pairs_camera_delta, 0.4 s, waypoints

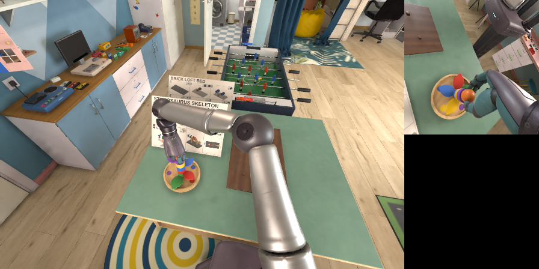R -105 92 765, -10 48 87, 41 82 -40, 27, tips 15 25 124, 23 67 125, 6 66 125, -10 43 56, -22 41 51. Base. Camera 811, 0 -68 -74

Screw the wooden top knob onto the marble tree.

position x=-2 y=+1 z=+1 rotation rx=+0.0 ry=+36.6 rz=+39.7 grip=-15 thumb thumb_x=+2 thumb_y=+20 thumb_z=-6 index index_x=-1 index_y=-10 index_z=-3 middle middle_x=+0 middle_y=-11 middle_z=-5 ring ring_x=+0 ring_y=+0 ring_z=+0 little little_x=+0 little_y=+0 little_z=+0
